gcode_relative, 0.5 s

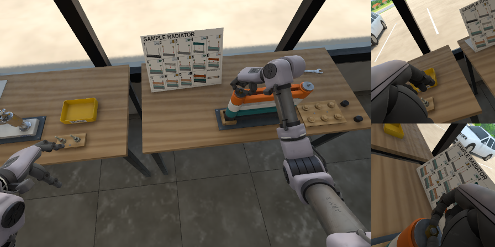R 585 -379 242, -1 -1 -100, 82 57 -1, 4, tips 15 33 108, 22 59 109, 5 44 71, -11 40 63, -27 37 56. L 450 311 336, 0 -20 -98, -100 0 0, 96, tips 15 12 123, 26 -105 124, 5 -106 125, -16 -106 122, -40 -102 103. Base. Head -17 64. Camera 219 -18 873, 42 -13 -90, -30 -96 0

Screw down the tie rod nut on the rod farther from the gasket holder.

T1 G91 G1 X-3.2 Y-2.0 Z0.2 A0.4 B-0.3 C-57.8 S0.0
T1 M100 (thumb) -0.1 1.2 -0.7
T1 M100 (index) -0.1 -1.6 -0.8
T1 M100 (middle) 0.0 0.1 -4.5
T1 M100 (ring) -0.1 1.2 -4.5
T1 M100 (little) -0.1 1.1 -2.4
